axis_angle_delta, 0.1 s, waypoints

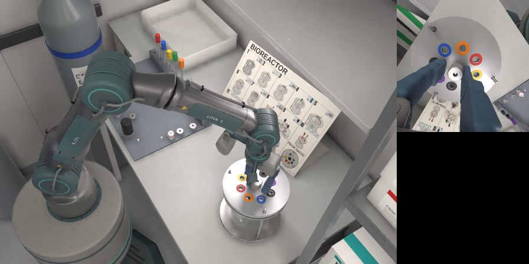R 328 -468 208, 0 0 -100, -3 100 0, 36. Base. Camera -248 -668 1223, 50 34 -80, 56 -83 0

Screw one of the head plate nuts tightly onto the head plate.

position: -0.1 0.0 0.4; rotation: 0.00 1.00 0.05 0.2
base: 0.0 0.0 0.0
